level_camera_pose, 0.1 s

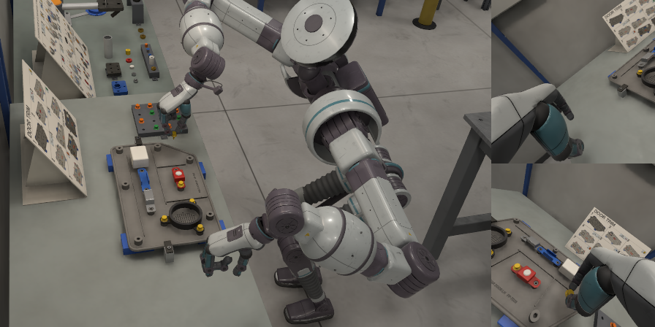R -118 1198 1583, 0 100 0, -92 0 -40, 2, tips 21 41 153, 24 71 155, 9 55 79. L 61 1153 970, -1 100 1, 99 1 12, 29, tips 22 -24 153, 22 -93 155, 9 -54 92. Base. Camera 1348, 6 64 77, 100 -10 0
R471799646500600500408500460002t500500500i500500500m500500500 L515788493499600501599501512029t500500500i500500500m500500500 B500500500

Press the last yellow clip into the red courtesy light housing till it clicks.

R474800633500600500407500464000t501507499i501493498 Li500500499
